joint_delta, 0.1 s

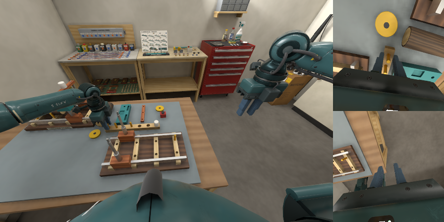R joints 109 72 -93 117 -78 100 -134, 378 -322 237, 0 0 -100, -2 -100 0, 30. L joints 83 44 -95 82 -94 80 -53, 526 264 56, -1 0 -100, 100 -2 -1, 26. Torso joints 436. Base. Camera 112 -8 510, 73 -7 -67, -10 -100 0

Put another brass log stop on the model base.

L500500500500500500500474 B500500500
